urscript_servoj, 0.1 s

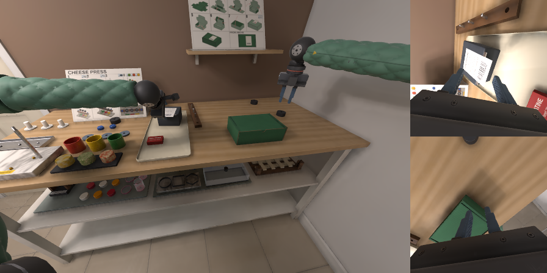R joints 112 40 -100 86 -74 95 -121, 868 -235 1003, 0 0 -100, -25 -97 0, 28. L joints 124 66 -117 130 52 -73 -7, 729 344 955, 75 16 -65, -63 -13 -76, 66. Torso joints 460. Base. Camera 148 19 1237, 81 17 -57, 20 -98 0
servoj([1.9490, 0.6951, -1.7514, 1.4928, -1.2952, 1.6513, -2.1086]) # right
rq_move(190) # right
servoj([2.1571, 1.1565, -2.0442, 2.2741, 0.9157, -1.2782, -0.1292]) # left
rq_move(103) # left
set_torso([0.460])
set_base([0.000, 0.000, 0.0000])

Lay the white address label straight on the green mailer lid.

servoj([2.1462, 1.1531, -2.0461, 2.2619, 0.9071, -1.2677, -0.1301]) # left
set_base([0.000, 0.000, -0.0001])
